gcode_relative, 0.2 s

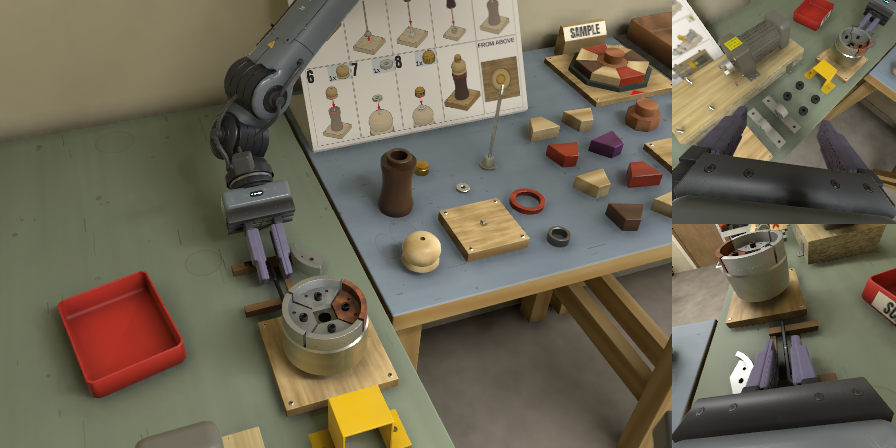R 486 -415 23, 35 79 -50, 91 -40 0, 22. L 611 88 215, 25 -65 -72, -96 -25 -11, 94. Base. Camera 877 140 705, -50 -55 -66, -74 67 0

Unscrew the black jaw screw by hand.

T1 G91 G1 X0.0 Y0.0 Z6.5
